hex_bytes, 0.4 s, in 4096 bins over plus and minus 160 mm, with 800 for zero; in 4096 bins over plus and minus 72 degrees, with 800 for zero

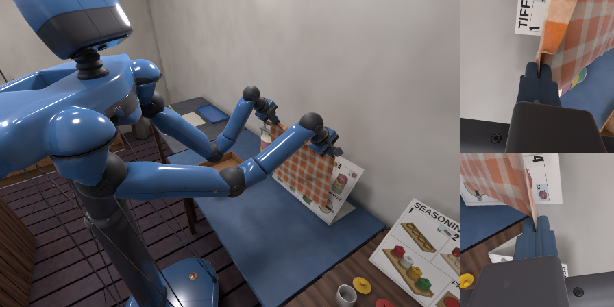R 360 546 760, 54 77 33, 66 -64 40, 3. L 192 546 1053, 56 77 32, -66 64 -39, 2. Base. Camera 1749, -4 57 82, 100 6 0

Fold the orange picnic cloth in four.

7DB83581F800800800FF27F97F980B800800800FFF800800800
